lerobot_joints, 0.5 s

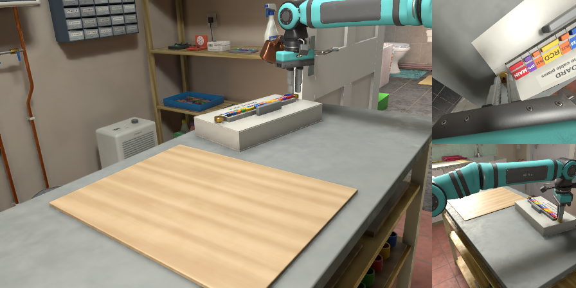R joints 6 24 69 0 87 21, 892 -92 91, 0 0 -100, 46 89 0, 13. Base. Camera 236 954 377, 65 -67 -35, -73 -68 -6
{"j1.pos": 6.3, "j2.pos": 23.9, "j3.pos": 69.2, "j4.pos": -0.1, "j5.pos": 86.6, "j6.pos": 21.3, "grip.pos": 12, "forward.pos": 0.0, "left.pos": 0.0, "turn_left.pos": 0.0}

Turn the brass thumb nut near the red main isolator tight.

{"j1.pos": 6.3, "j2.pos": 23.9, "j3.pos": 69.2, "j4.pos": -0.1, "j5.pos": 86.6, "j6.pos": -46.4, "grip.pos": 12, "forward.pos": 0.2, "left.pos": 0.0, "turn_left.pos": 0.0}
